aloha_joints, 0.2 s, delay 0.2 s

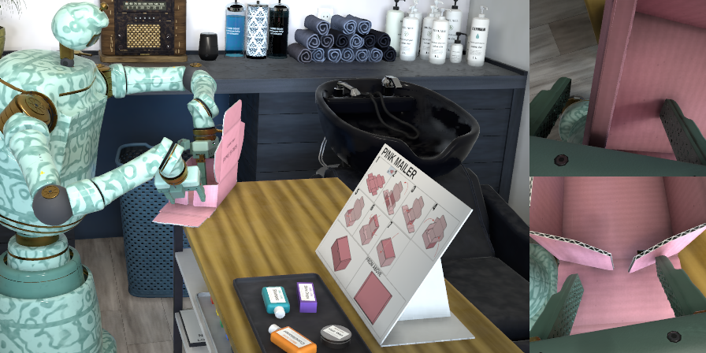R joints 62 50 -45 111 119 -87 -24, 499 -142 35, 7 67 -74, 99 6 16, 71. L joints 106 32 -97 109 -122 90 48, 502 83 10, 12 -13 -98, -7 -99 12, 87. Torso joints 221. Base. Camera 996 -1985 741, -15 94 -32, 98 17 4
[1.845, 0.554, -1.694, 1.897, -2.127, 1.563, 0.835, 0.80, 1.078, 0.874, -0.790, 1.943, 2.078, -1.518, -0.415, 0.65, 0.221, 0.000, 0.000, 0.000]

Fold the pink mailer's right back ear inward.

[1.843, 0.530, -1.722, 1.885, -2.150, 1.575, 0.842, 0.80, 1.311, 0.647, -1.026, 1.931, 1.876, -1.648, 0.071, 0.82, 0.220, 0.000, 0.000, 0.000]
